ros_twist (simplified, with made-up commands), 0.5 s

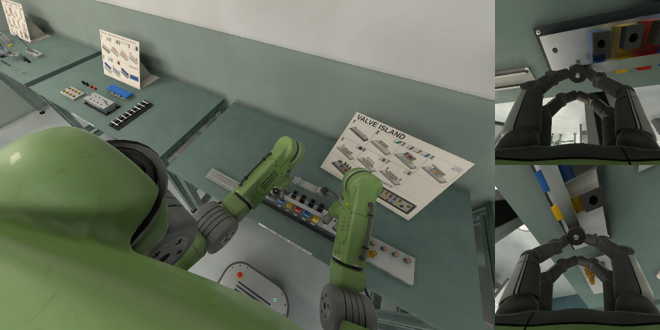R 448 -133 96, -4 -11 -99, 95 -32 0, 19, tips 17 -18 147, 18 17 146, -18 5 142, -18 -5 142. L 437 116 97, -11 2 -99, -18 -98 0, 21, tips 20 18 147, 18 -19 147, -18 -6 142, -18 5 141. Base. Camera 93 34 784, 49 30 -82, 52 -86 0

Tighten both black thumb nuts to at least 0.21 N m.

right_twist: {linear: {x: 0.003, y: 0.000, z: 0.008}, angular: {x: -0.01, y: 0.00, z: 0.19}}
right_gripper: {position: 0.021}
right_thumb: {thumb_x: -0.005, thumb_y: -0.049, thumb_z: 0.022}
right_index: {index_x: 0.002, index_y: 0.061, index_z: 0.029}
right_middle: {middle_x: 0.000, middle_y: 0.036, middle_z: 0.018}
right_ring: {ring_x: 0.000, ring_y: -0.035, ring_z: 0.019}
left_twist: {linear: {x: 0.001, y: -0.005, z: 0.008}, angular: {x: 0.00, y: 0.02, z: 0.19}}
left_gripper: {position: 0.023}
left_thumb: {thumb_x: 0.002, thumb_y: 0.050, thumb_z: 0.022}
left_index: {index_x: 0.000, index_y: -0.070, index_z: 0.035}
left_middle: {middle_x: 0.000, middle_y: -0.035, middle_z: 0.018}
left_ring: {ring_x: 0.000, ring_y: 0.036, ring_z: 0.019}
cmd_vel: {linear: {x: 0.000, y: 0.000}, angular: {z: 0.000}}
